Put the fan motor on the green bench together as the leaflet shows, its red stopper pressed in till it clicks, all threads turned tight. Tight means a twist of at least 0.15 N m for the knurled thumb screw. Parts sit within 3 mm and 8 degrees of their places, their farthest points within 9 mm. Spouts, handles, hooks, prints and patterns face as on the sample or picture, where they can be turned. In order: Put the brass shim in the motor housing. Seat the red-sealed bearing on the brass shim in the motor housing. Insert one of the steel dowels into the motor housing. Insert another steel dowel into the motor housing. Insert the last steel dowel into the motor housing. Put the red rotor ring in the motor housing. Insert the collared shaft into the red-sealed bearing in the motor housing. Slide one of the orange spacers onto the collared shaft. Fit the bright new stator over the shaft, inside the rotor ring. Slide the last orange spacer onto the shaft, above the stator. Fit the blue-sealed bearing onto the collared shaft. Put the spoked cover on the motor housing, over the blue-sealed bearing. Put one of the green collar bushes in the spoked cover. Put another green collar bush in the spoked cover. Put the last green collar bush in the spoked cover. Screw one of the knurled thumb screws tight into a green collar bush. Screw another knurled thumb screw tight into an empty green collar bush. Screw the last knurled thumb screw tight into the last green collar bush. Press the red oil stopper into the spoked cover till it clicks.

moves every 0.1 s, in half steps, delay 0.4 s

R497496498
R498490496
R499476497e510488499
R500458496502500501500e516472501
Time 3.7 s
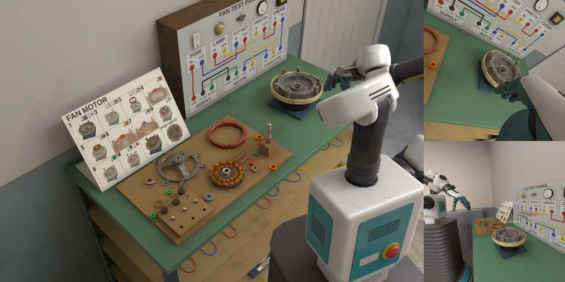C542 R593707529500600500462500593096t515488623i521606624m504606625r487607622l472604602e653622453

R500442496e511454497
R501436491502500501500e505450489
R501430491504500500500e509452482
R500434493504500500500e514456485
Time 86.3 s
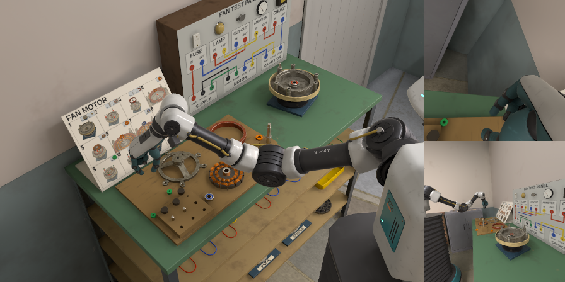C542 R443727473500600500403500477010t515529624i515565625m506543574r490541565l479539560e534714460

R548572445
R541562452500500504500
R531546465
R521528478499500502500
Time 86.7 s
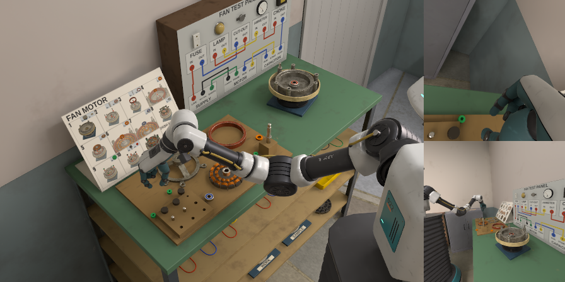C542 R450738466498600500403498477010t515529624i515565625m506543574r490541565l479539560e543726459

R509510489
hold
hold
hold
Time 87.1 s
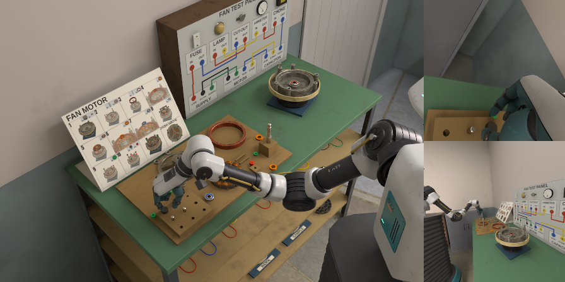C542 R458752457495600500403495477010t515529624i515565625m506543574r490541565l479539560e555737455

R504508500
R506518501
R506528501
R504528500
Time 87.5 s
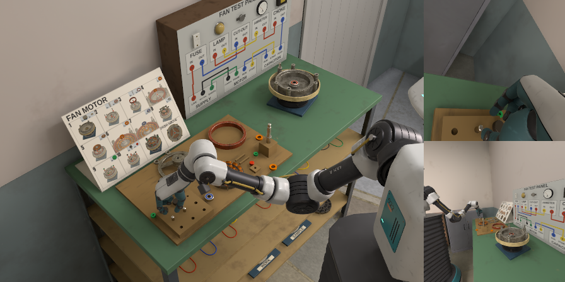C542 R459754456495600499403495477010t515529624i515565625m506543574r490541565l479539560e557738454

R503526499
R503522499
hold
hold
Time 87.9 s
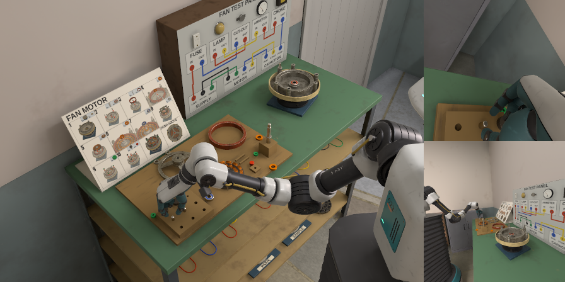C542 R460758456495600499403495477010t515529624i515565625m506543574r490541565l479539560e558739454

R501498498
Rt500504501i501495500
hold
Rt500505500i501494500
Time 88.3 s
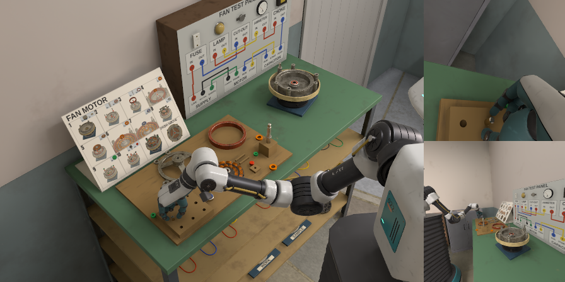C542 R460762456495600499403495477010t515529624i515565625m506543574r490541565l479539560e560740454

Rt500507500i500495500
Rt500507499i500495500
Rt500506500i500494500
Ri500499500
Rt500506498i501494498m500500499
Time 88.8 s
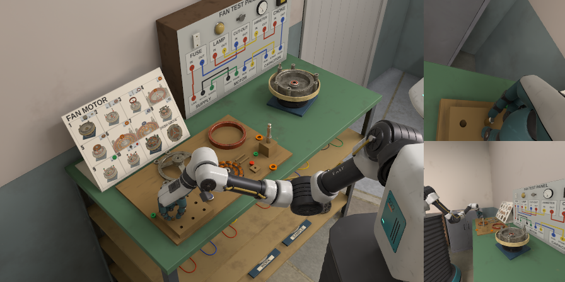C542 R460762456495600499403495477005t515532625i516559626m506543574r490541565l479539560e560740454

Rt501512495i502489495m500500497r500500498l501500497
Rt502515494i503484493r500500497
Ri503485494m500500497
Rm500500497r500500497l501500497
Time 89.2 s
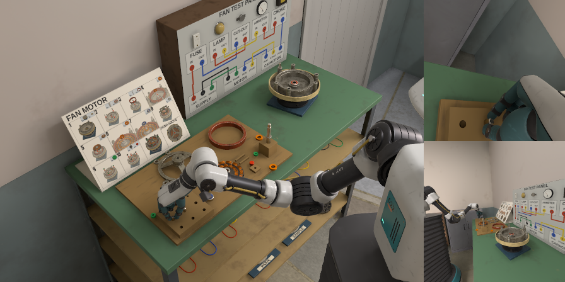C542 R460762456495600499403495477000t515536625i516557626m506543574r490541565l479539560e560740454

Ri502486495m500500497r500500497
Rm500500497l500500498
Rm500500497r500501497l500500498
R502496497
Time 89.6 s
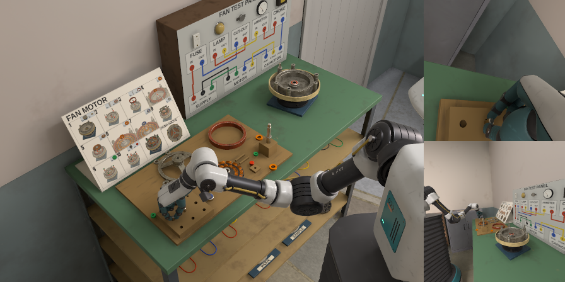C542 R460762457495600499403495477000t515537624i517556625m507543571r490541563l479539557e560740454

R501486498m500500497r500501497l500501498
R503474499
R503456499
R505442503500498500500m500501498r499501499l500501499
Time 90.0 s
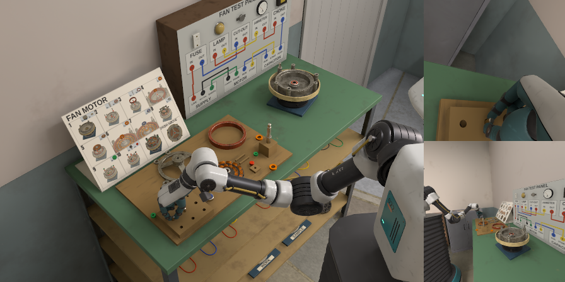C542 R460762456495600499403495477000t515537624i516556626m507543567r490541559l479539554e560740454

R517430518500494500500
R527420536500488500500
R538418549500484500500
R540418553500484500500
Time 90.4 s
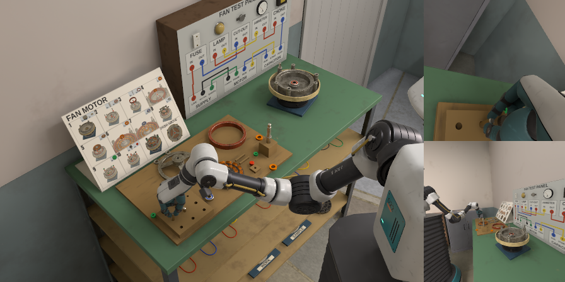C542 R460757457495600499403495477000t515537624i516556626m507544564r490542557l479540552e559739455

R539424547500486500500
R534432540500486500500
R524450529498490499500
R516468517498494499500
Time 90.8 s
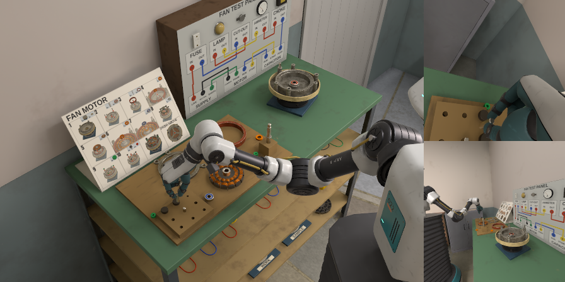C542 R465742465495600499405495469000t515537624i516556626m507545563r489542556l478541551e559734467

R506482506
hold
R501496498
hold
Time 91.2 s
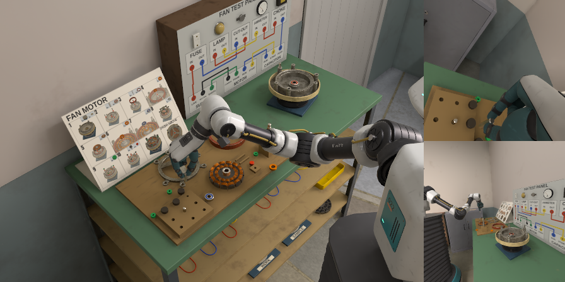C542 R471730472495600498408495461000t515537624i516556626m507545563r489542556l478541551e564723485

hold
hold
hold
B499497497
B498492490
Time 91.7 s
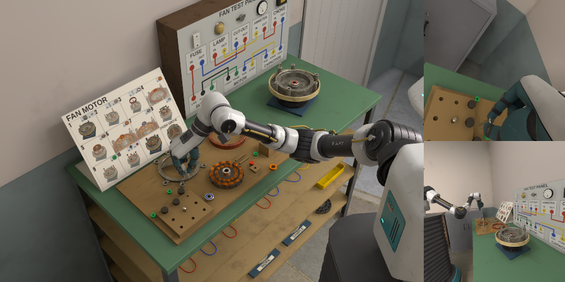C542 R471729473495600498408495461000t515537624i516556626m507545563r489542556l478541551e564721487

B497485483
B496480476
Rt504514495r500501499l500501499 B495474470
B494470464
B493466460
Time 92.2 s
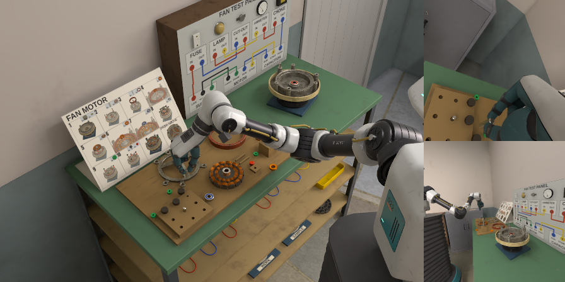C542 R472729475495600498408495462000t515537624i516556626m507545563r489542556l478541551e566721489

B491462454
Rt502513495 B490458450
B490456448
B489453444
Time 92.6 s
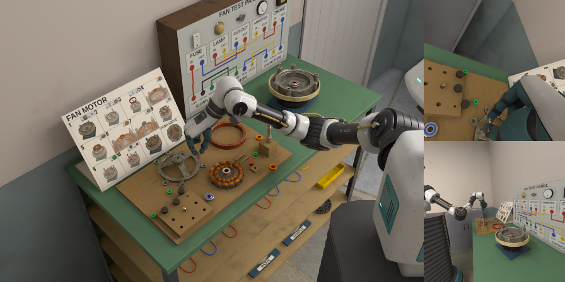C542 R482729498495600498405495470000t516537624i516556626m507545563r490543556l478542551e577721503

B489452442
B489452442
B489452443
B488453443
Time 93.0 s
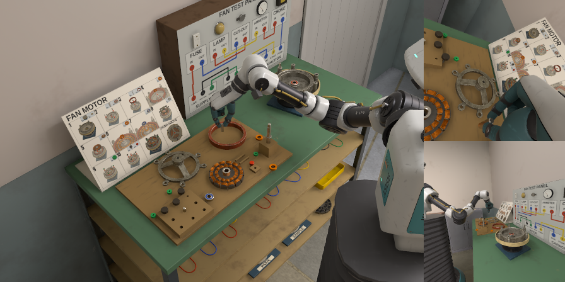C542 R503729532495600499401495484000t516537624i516556626m507545563r490543556l478542550e597721523

Rt501514496 B489455445
B490456447
B491459451
B492464457
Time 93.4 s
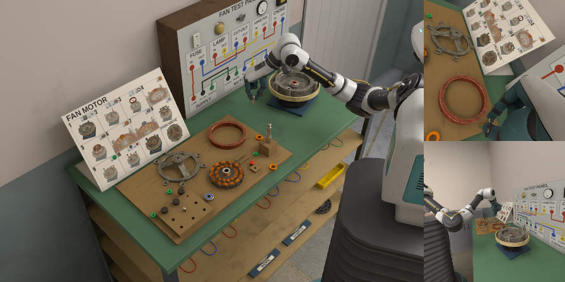C542 R533729568495600500400495501000t516537624i516556626m507545563r490543556l478542550e625721544

B493468461
B494472466
B495477473
B496482479
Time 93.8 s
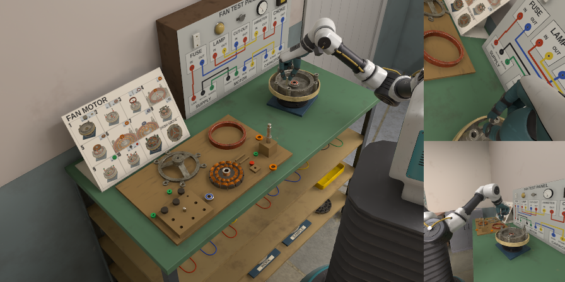C542 R567729596495600501402495516000t516537624i516556626m507545563r490543556l478542550e652721558

B498488486
B499494492
hold
hold
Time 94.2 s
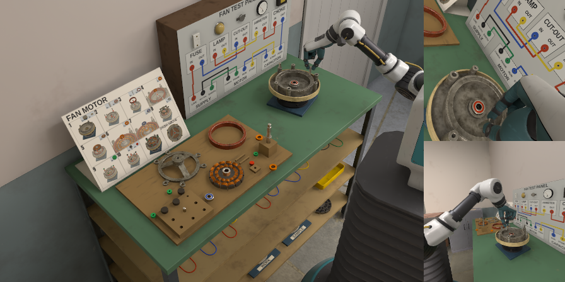C542 R590729611495600501404495526000t516537624i516556626m507545563r490543556l478542550e671722564

hold
hold
hold
hold
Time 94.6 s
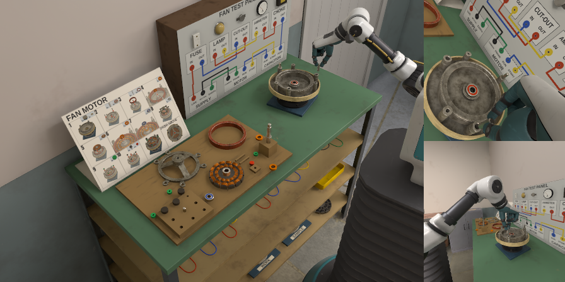C542 R597729615495600501405495529000t516537624i516556626m507545563r490543556l478542550e677722566

hold
hold
R499496497
R498504499502500501500
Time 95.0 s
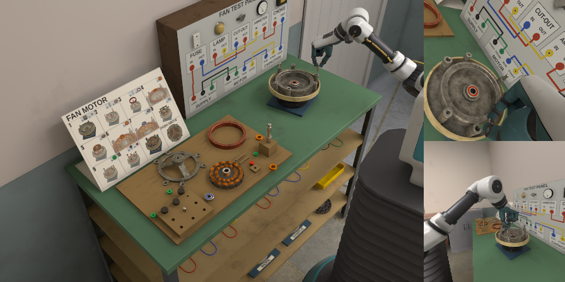C542 R597729615495600501404495529000t516537624i516556626m507545563r490543556l478542550e677721566

R498510499504500500500
R498514499504500500500
R498514499
R499512497502500501500
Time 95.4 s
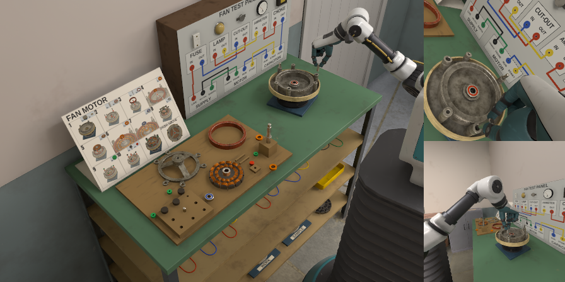C542 R597729615495600501404495529000t516537624i516556626m507545563r490543556l478542550e677721566

R499508497
R501504498
R502506497
R502506497
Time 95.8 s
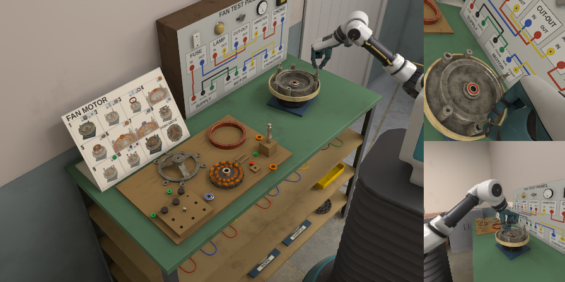C542 R597732616495600504404494529000t516537624i516556626m507545563r490543556l478542550e677723564

R502506497
hold
hold
R499500497t501516494i503482492
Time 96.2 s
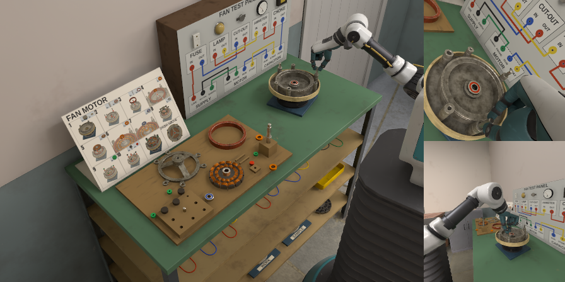C542 R597734616494600504405493529000t516537624i516556626m507545563r490543556l478542550e678724564

R499496497t501515495i503484494
Rt501505498i501495498
Rt500499500i500501500
Rt500497500i499503500
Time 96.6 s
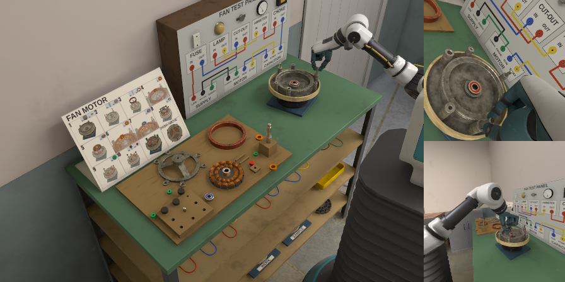C542 R597734616494600504405493529000t515537624i516556626m507545563r490543556l478542550e679724564

Rt500495500i499505500
Rt500494500i499507500m500501503r500498504l501498504
Rt500497500i499505500m500499504r500499504l500499503
Ri500502500m500499508r500498507l501498505
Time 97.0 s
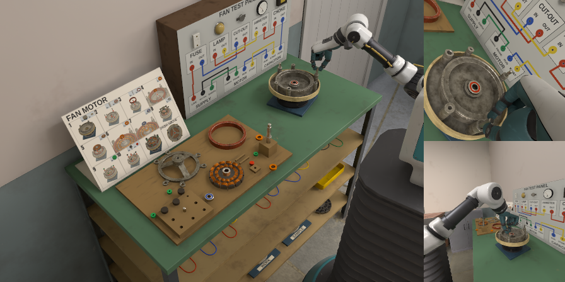C542 R597734616494600504405493529000t515536624i516556626m507545563r490543556l478542550e678724564

R499494497r500500504
R500488496m499501504r500500503
R500480496m499500502r500500502l500500502
R499474497m500500502r500500502
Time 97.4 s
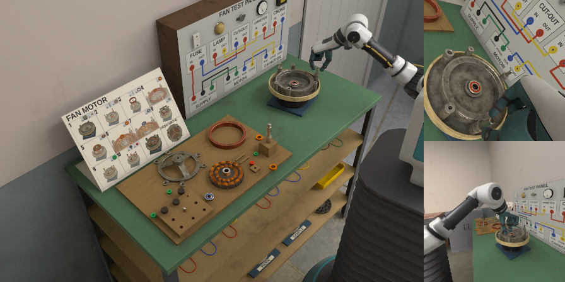C542 R597734616494600504405493529008t515530624i515562626m507545565r490542558l478541553e678724564

R499474497t500505500i500494500m500499503r500499503l500500503
R500480500499500497500m500500502
R499488502497500493500t500505500i501494500
R499490502494500491500t500505500i501494500
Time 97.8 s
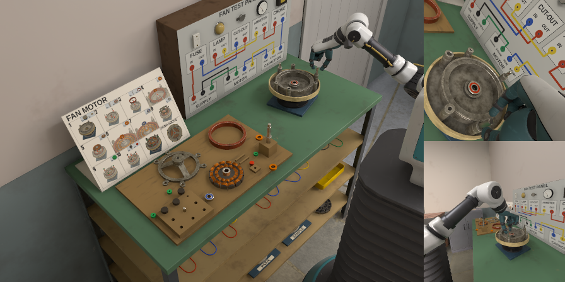C542 R597733615494600504405493529008t515530624i515563626m506544571r490541563l479539556e678723564

R497490501494500491500t500504500i501494500
Rt500505500i501494499
Rt500505500
Rt500501499
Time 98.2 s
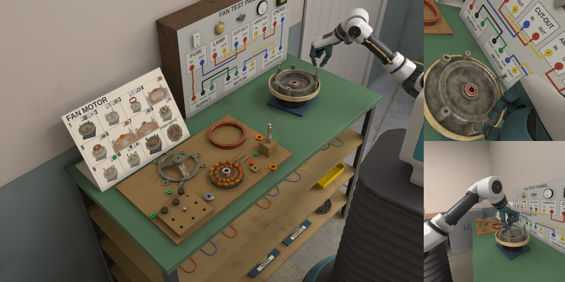C542 R597729616496600503404496529001t515535624i516558626m506544574r490540566l478539560e676722565

Rt500505498i500494498m500500498r500500498l501500499
Rt500504498m500500497r500500497l501500498
Rm500500497r500500497l501500497
Rm500500497r500500497
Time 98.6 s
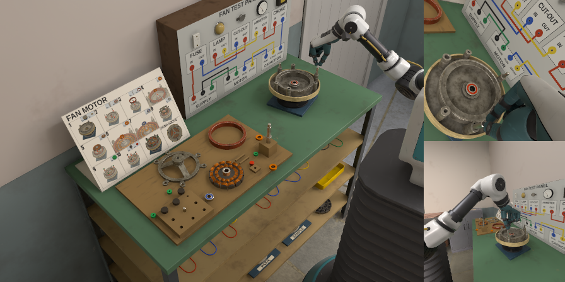C542 R597729616500600500404500529000t515539625i517552626m506544574r490540566l478539560e671722566

Rm500500497r500501498l500500498
Rr500501498l500501498
R501498498
R500504496i501496499m500500499
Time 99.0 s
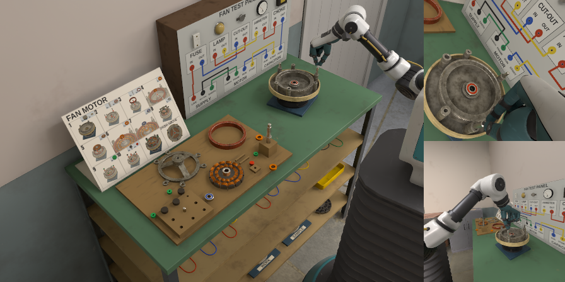C542 R597729616500600500404500529000t515540624i517551625m506544571r490540563l479539557e671722566

R500510496
R500510496
R502510497
R502512497t500504499
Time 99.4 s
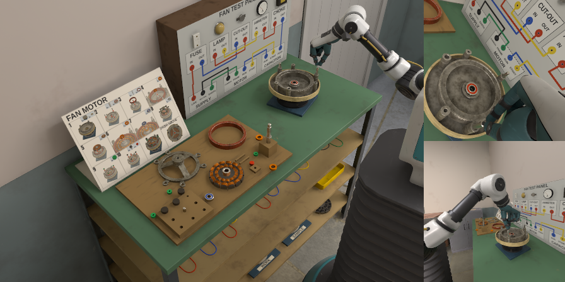C542 R597729616500600500404500529000t515540624i517551625m506544569r490541561l479540555e671722566

R502514497t501507497i501493497
R502518497t502516494i503484493r500500499
R501518498t503524490i504478489m500500498r500501498l500500498
Ri504479490m500500497r500501497
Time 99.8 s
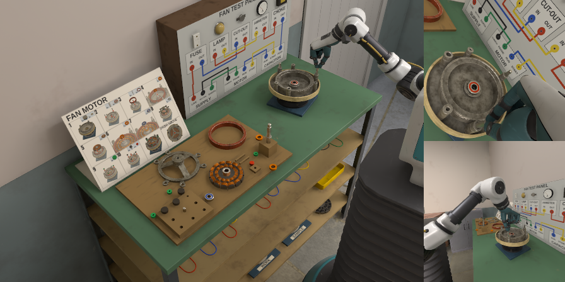C542 R597731616500600500404500529000t515540624i517551625m506544568r490541561l479540555e672723565

Rl500501498
Rm500500497r500501498l500501498
Rm500501498r500501498
Rt503521493i503484493
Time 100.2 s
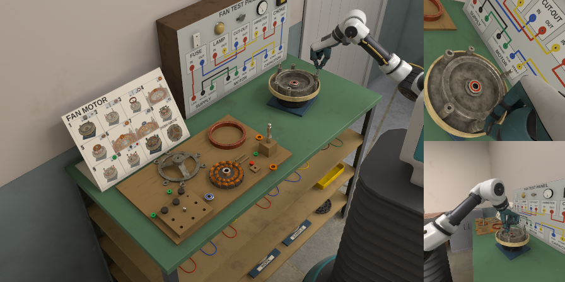C542 R597732616499600501404499529000t514539624i517548624m506544567r490541560l478540554e673723565

R499506497t503520493i503485493
R499500497t502515496i501492497m500500501r500500501l501500501
R498500499t502511497i501495498m500500502r500499502l501499502
R496500500t502512497m500499503r500499503
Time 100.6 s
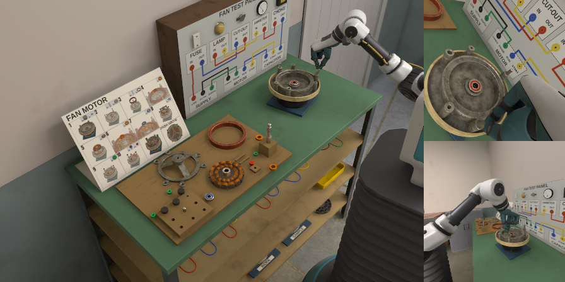C542 R597732616500600501404499529000t514539624i517547624m506544564r490543557l478541552e673723565

R493500500t501505499i500501500m500499505r500499504l500499503
R491500499t501504499i500503501m500499506r500499504l500499504
R494504499m500500505r500499504l500499504
R497510498
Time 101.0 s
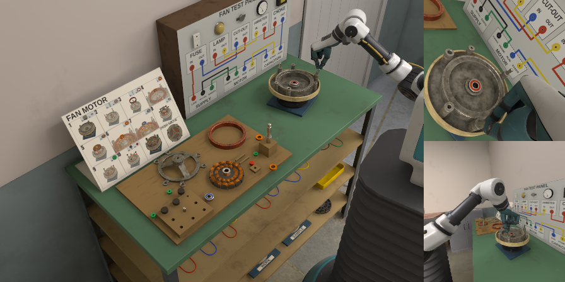C542 R597732616500600500404500529000t514538625i517548624m506545565r490542558l479541553e673723565

R499514497t501510498i500496499m500500502r500500502
R499520497t503524491i503479490m500500499r500500499l500500499
R499524497t503518494i503484493m500500497r500500497l501500498
R499526497t503510497i501490496
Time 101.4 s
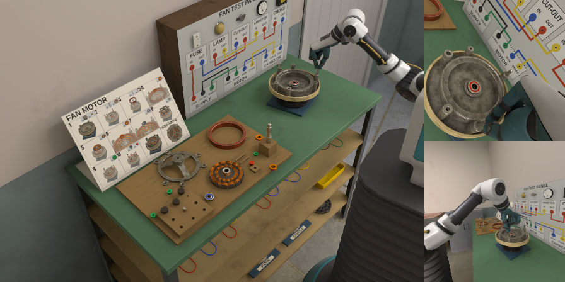C542 R596732616500600500404500529000t514538625i517550625m506543571r490541563l479539557e671723565

R499524497m500500498r500501498l500501499
Rr500501500
hold
hold
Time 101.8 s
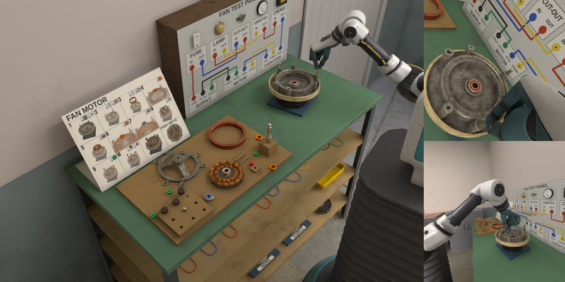C542 R597733616500600501404499529000t512541625i517550625m506544570r490540562l479539556e672724564

R497524498m500500501
R495524497
hold
R495526497
R495532497
R496536495
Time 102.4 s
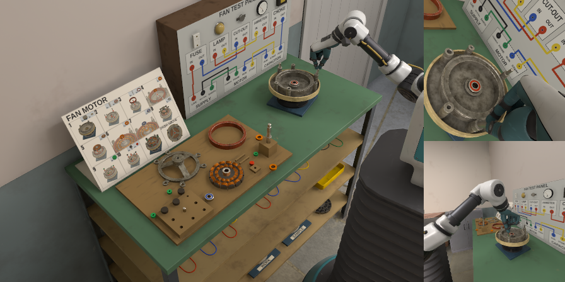C542 R597733616500600502404499529000t512540625i517550625m506544569r490541561l478540556e672724564

R496540495
R497542498
R498540499
hold
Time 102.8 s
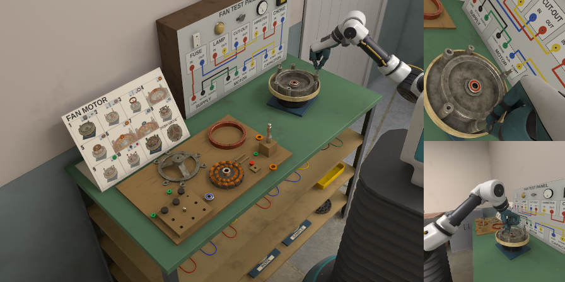C542 R597733616499600502404499529000t511541625i517550625m506544570r490541561l478540556e672724564

hold
R501522498
R501508498
R500496500
R501482498i502489496
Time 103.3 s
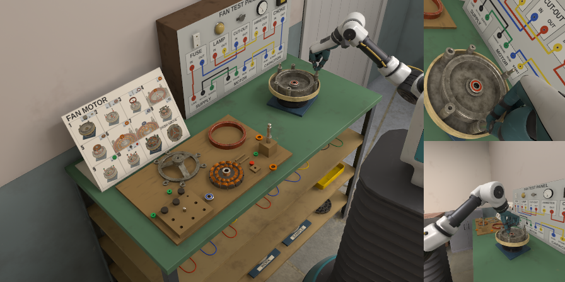C542 R596734616499600502404499529000t511542624i517551625m506544570r490541561l478540556e672725564

R502474497t503505499i501494498m500500501r500499501l500499501
R500468496t503500499i500502499m500500503r499500502l500500502
R500468496t502489499i498514500m500500504l500500502
R500470496t502489500i498514500r500500502l500500502
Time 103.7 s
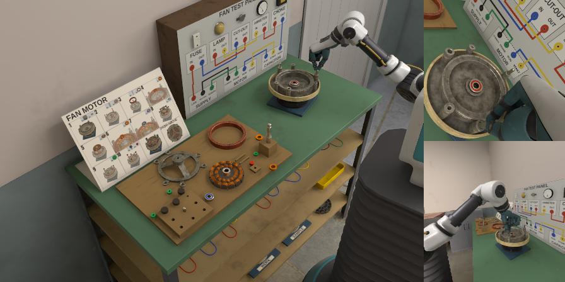C542 R596734616500600500404500529000t513541625i517551625m506544570r490541561l478540556e672724564

R499480497r500500502
hold
Rr500500501l501500501
Rr500499501
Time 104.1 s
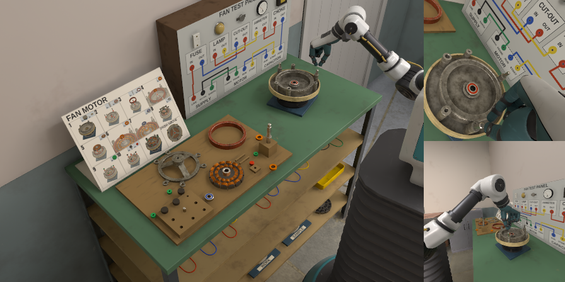C542 R597728616500600500404500529000t515535624i516557625m506544573r490541563l478540558e671722566

Rl501499501
B500502502
B502509509
B504519519
B506529530
B507538539
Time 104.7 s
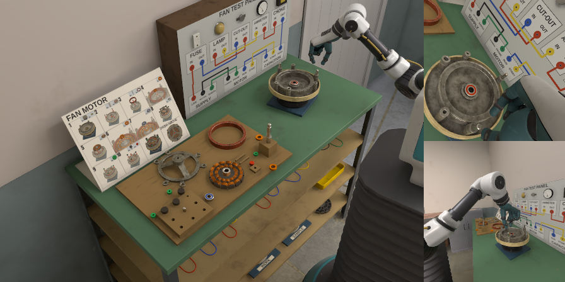C542 R597727616500600500404500529010t515529625i515564625m506544574r490540566l479539560e671721566

B508547548
R499496497 B509554555
B509559561
B509564566
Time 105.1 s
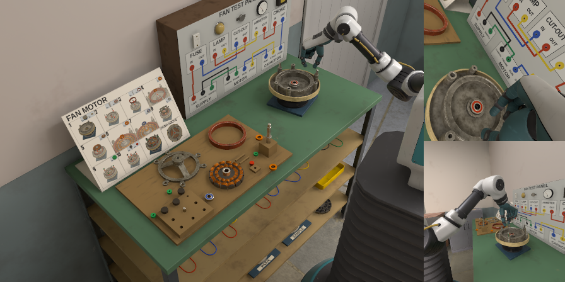C542 R588727611500600500403500525010t515529625i515564625m506544574r490540566l479539560e659722562

B510567568
B510569571
B510569571
B510567569
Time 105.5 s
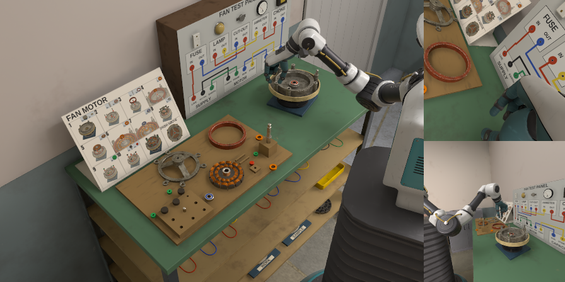C542 R545727581500600500400500508010t515529625i515564625m506544574r490540566l479539560e627721548

B510564566
B509559561
B508553554
B507546547
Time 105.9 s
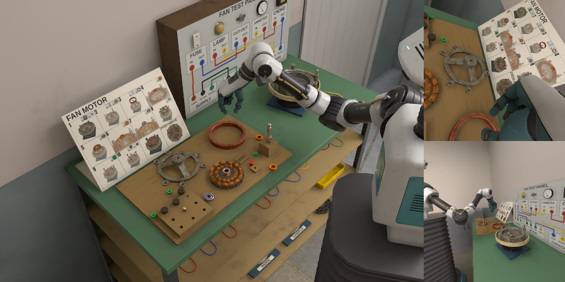C542 R503727536500600500401500488010t515529625i515564625m506544574r490540566l479539560e591721521

B506537539
B505528530
B504519519
B502509509
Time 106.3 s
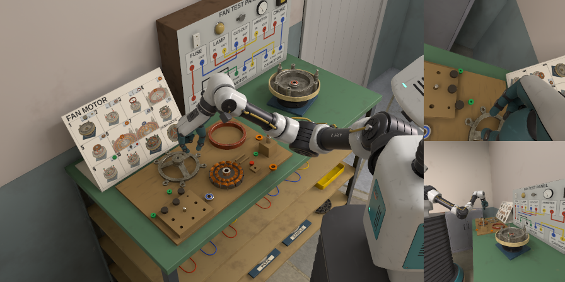C542 R476727495500600500404500472010t515529625i515564625m506544574r490540566l479539560e564721492

hold
hold
hold
hold
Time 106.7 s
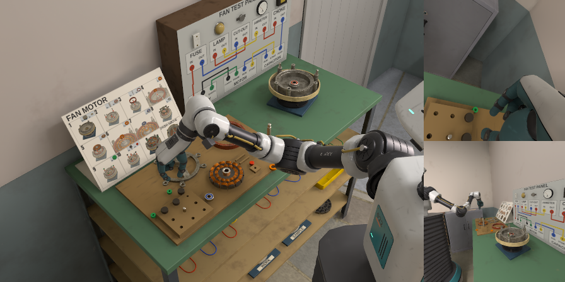C542 R463727465500600501408500461010t515529625i515564625m506544574r490540566l479539560e552721475

hold
R505508496
R509528501499500502500
R516558501498500503500
